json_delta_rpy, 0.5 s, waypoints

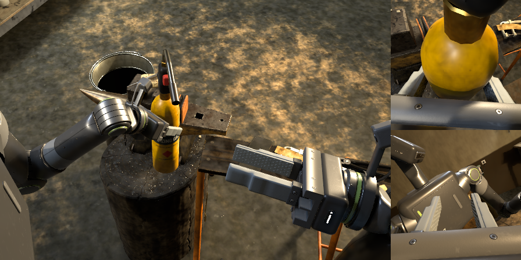R 445 -68 724, -78 62 7, 54 73 -43, 44. L 468 358 342, 65 33 -69, 47 -88 2, 73. Camera 285 -322 1127, 24 61 -76, 94 -35 1

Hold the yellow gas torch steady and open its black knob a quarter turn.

{"right": {"position": {"x": -0.7, "y": -0.4, "z": 0.3}, "rotation": {"roll": 0.1, "pitch": 0.0, "yaw": 0.0}}, "left": {"position": {"x": -31.6, "y": 60.7, "z": -67.5}, "rotation": {"roll": 1.0, "pitch": 0.8, "yaw": 33.5}, "grip": 0.57}}
